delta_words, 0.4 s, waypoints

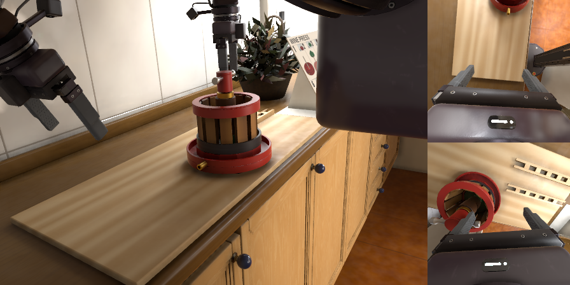R 29 141 906, 0 100 0, 25 0 97, 110. L -226 143 505, 25 89 37, 83 0 -55, 110. Base. Camera 360, -3 35 94, 100 7 0

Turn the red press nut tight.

R right 9 down 1 near 55 ccw 22 L right 2 up 1 B500500500
